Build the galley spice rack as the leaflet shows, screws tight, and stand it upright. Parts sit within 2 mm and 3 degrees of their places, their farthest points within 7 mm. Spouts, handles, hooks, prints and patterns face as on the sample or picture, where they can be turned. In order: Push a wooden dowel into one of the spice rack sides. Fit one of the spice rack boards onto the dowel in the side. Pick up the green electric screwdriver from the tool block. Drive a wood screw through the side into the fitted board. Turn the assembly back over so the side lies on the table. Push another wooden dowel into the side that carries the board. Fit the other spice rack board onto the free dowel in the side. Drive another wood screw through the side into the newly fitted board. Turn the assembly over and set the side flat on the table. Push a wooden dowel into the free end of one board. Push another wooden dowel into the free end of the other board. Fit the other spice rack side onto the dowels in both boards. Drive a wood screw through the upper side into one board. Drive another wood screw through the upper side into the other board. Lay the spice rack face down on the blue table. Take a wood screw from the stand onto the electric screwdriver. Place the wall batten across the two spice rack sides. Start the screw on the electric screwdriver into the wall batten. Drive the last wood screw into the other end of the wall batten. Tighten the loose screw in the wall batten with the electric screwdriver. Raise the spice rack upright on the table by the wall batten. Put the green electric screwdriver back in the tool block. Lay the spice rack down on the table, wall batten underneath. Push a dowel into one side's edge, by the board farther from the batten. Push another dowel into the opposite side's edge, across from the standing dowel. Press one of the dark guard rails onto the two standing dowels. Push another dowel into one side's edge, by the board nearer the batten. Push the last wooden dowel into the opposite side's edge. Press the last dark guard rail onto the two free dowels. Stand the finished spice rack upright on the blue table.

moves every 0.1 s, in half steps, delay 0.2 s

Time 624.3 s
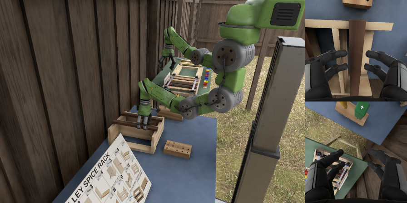C525 R532607630496600504402497479060t519462646i518538647m482538646r482462647e580569571 L496661508497600494477494403039t518528630i518473630m482473630r482528630e553600457

L500486498
hold
hold
L500498498t500497500
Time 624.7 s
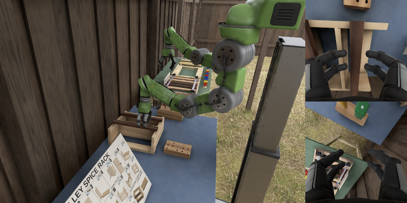C525 R531607630496600504402497479060t519462646i518538647m482538646r482462647e580569571 L496657508497600494477494403039t518528630i518473630m482472630r482528630e553599457

L486496501500500504500t500492500i500505500m500506500r500494500
L470494504501500508500t500487500i500511500m500511500r500489500
L453494510503502512500i500511500m500511500r500488500
L439494513503502514500t500502500i500503499m500503499r500497499
L423494516505502518500t500495496i500513493m500513493r500487492
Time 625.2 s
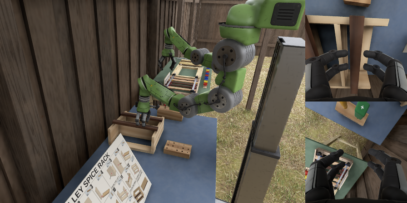C525 R532607630496600504402497479060t519462646i518538647m482538646r482462647e580569571 L493657509495600494477493403028t518521630i518476630m482477630r482523630e551599458

L411494521506502522500t500502500i500503500m500503500r500497500
L405494521506502526500t500499501i500503502
L405492521506504526500t500501502i500497503r500503503
L411494521506504524500t500492496i500512494m500512494r500488494
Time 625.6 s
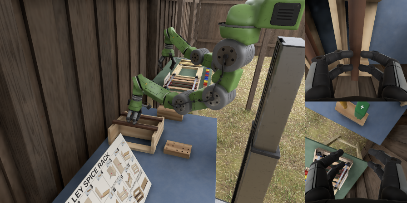C525 R531607630496600504402497479060t519462646i518538647m482538646r482462647e580569571 L479656512485599497476493403014t518516629i518486627m482486627r482514627e545597462

L417496518506502522500t500498500i500500501m500500501r500501501
L429500515506502520500t500496498i500506498m500505498r500495498
L443502512505502518500t500503503i500493504m500493504r500507504
L459506509503502514500i500495502
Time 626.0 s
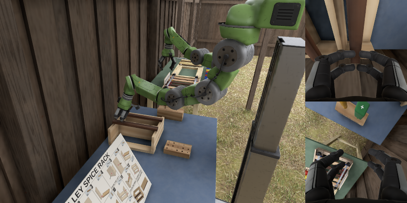C525 R531607630496600504402497479060t519462646i518538647m482538646r482462647e580569571 L457655518468595501476493403004t518512628i518492627m482492627r482508627e537593467

L472508504503500508500
L488504501502500504500m500498501r500502501
L498500498
hold
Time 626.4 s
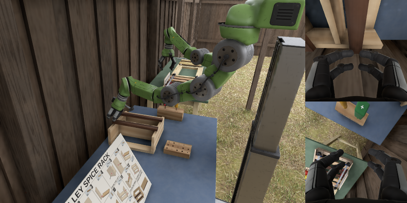C525 R531607630496600504402497479060t519462646i518538647m482538646r482462647e580569571 L447657520460592503475492403012t518515631i518486630m482486630r482514630e532590469

hold
Lt500496500i500502500m500503500r500497500
L502504498t500494500i500505500m500505500r500495500
L502510498500500502500m500505500
